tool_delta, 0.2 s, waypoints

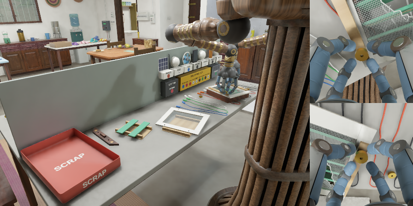R 593 515 1613, 0 100 0, 100 0 7, 37, tips 0 -28 179, 29 0 179, 0 28 179, -29 0 179. L 492 517 1392, -1 100 0, 62 0 79, 37, tips 0 28 178, 28 0 179, 0 -28 179, -29 0 179. Base. Camera 1397, -1 39 92, 100 3 0

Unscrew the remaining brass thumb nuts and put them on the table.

R500500501500500540499t500500500i499500500m500500500r500500500 L500501501500499543499t500500500i500500500m500500499r500500499
